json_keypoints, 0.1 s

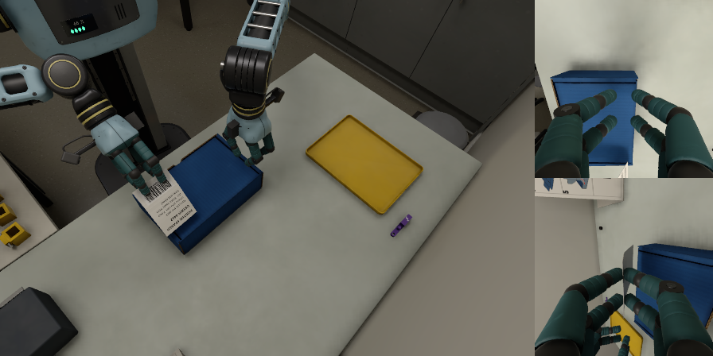R 538 -95 189, 75 13 -64, -63 -11 -77, 0, tips 19 -7 130, 19 6 130, -19 7 130, -19 -7 130. L 562 111 153, 2 1 -100, 99 16 2, 16, tips 19 16 131, 19 -16 131, -19 -16 131, -19 17 131. Base. Camera 894 -133 739, -38 35 -86, 60 80 6
{"right": {"points": [447.1, -110.4, 266.5, 544.0, -94.1, 196.9, 531.3, -96.3, 181.6], "thumb": [18.5, -7.1, 130.2], "index": [18.6, 6.4, 130.3], "middle": [-18.6, 7.0, 130.0], "ring": [-18.6, -7.4, 129.9]}, "left": {"points": [559.8, 110.5, 272.9, 579.8, 114.1, 153.2, 543.8, 108.4, 152.6], "thumb": [18.8, 16.5, 131.3], "index": [18.6, -16.2, 131.1], "middle": [-18.6, -16.4, 130.9], "ring": [-18.6, 16.6, 131.0]}, "base": [0.0, 0.0, 0.000]}

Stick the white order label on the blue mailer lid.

{"right": {"points": [443.6, -42.1, 263.5, 541.2, -26.0, 194.8, 528.6, -28.0, 179.4], "thumb": [18.5, -4.7, 129.9], "index": [18.6, 4.1, 129.5], "middle": [-18.6, 4.6, 129.5], "ring": [-18.6, -4.8, 129.7]}, "left": {"points": [559.9, 110.7, 273.0, 579.8, 114.1, 153.4, 543.7, 108.4, 152.8], "thumb": [18.8, 17.5, 131.2], "index": [18.6, -16.3, 130.7], "middle": [-18.6, -16.7, 131.5], "ring": [-18.6, 16.7, 130.4]}, "base": [0.0, 0.1, 0.000]}
